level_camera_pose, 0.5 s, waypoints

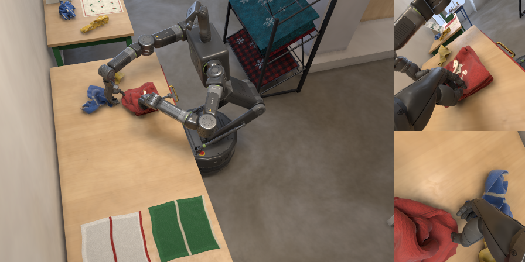R -366 1565 1465, 54 76 36, -63 65 -42, 43, tips 15 18 124, 21 76 125, 4 76 125, -13 77 122, -28 79 109. L -186 1539 1375, -5 99 10, 46 11 -88, 0, tips 18 -51 120, 29 -56 125, 5 -54 124, -12 -51 121, -27 -53 110. Base. Camera 2383, 5 78 62, 100 -6 0
R408891616554576536437565458043t500500500i500500500m500500500r500500500l500500500 L453885594495599510546511412000t500500500i500500500m500500500r500500500l500500500 B500500500

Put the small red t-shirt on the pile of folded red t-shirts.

R414891618557574537438568460046t500499500r500501500 Lt502478486i490519490m500507497l500499500
